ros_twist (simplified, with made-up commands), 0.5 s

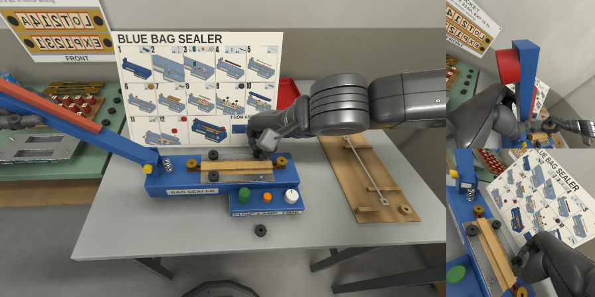R 450 -115 87, 0 -1 -100, 88 48 0, 9, tips 15 31 124, 15 64 126, 7 45 63, -10 42 56, -22 42 51. L 432 269 243, -3 -99 -17, -100 3 0, 16, tips 15 -25 124, 15 -66 126, 6 -45 62, -10 -43 55, -22 -41 51. Base. Head -4 40. Camera 166 -5 447, 64 -5 -77, -7 -100 1

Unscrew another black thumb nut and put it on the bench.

right_twist: {linear: {x: 0.001, y: 0.000, z: 0.001}, angular: {x: 0.00, y: -0.01, z: 0.55}}
right_gripper: {position: 0.000}
right_thumb: {thumb_x: 0.000, thumb_y: 0.000, thumb_z: 0.000}
right_index: {index_x: 0.000, index_y: 0.000, index_z: 0.000}
right_middle: {middle_x: 0.000, middle_y: 0.000, middle_z: 0.000}
right_ring: {ring_x: 0.000, ring_y: 0.000, ring_z: 0.000}
right_little: {little_x: 0.000, little_y: 0.000, little_z: 0.000}
left_twist: {linear: {x: 0.000, y: 0.000, z: 0.000}, angular: {x: 0.00, y: 0.00, z: 0.00}}
left_gripper: {position: 0.001}
left_thumb: {thumb_x: 0.000, thumb_y: 0.000, thumb_z: 0.000}
left_index: {index_x: 0.000, index_y: 0.000, index_z: 0.000}
left_middle: {middle_x: 0.000, middle_y: 0.000, middle_z: 0.000}
left_ring: {ring_x: 0.000, ring_y: 0.000, ring_z: 0.000}
left_little: {little_x: 0.000, little_y: 0.000, little_z: 0.000}
cmd_vel: {linear: {x: 0.000, y: 0.000}, angular: {z: 0.000}}
head: {pan: 0.00, tilt: 0.00}
